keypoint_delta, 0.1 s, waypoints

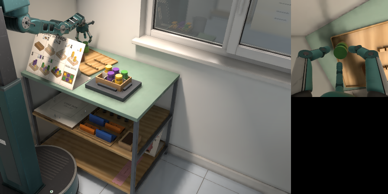R -412 883 2047, 7 97 24, 12 23 -97, 56, tips 0 -37 152, 31 18 153, -31 18 153. Base. Camera 1795, 4 56 83, 100 -6 0

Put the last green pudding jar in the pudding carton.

R500509500501502496498499504t500501500i500500500m500500500 B500500500
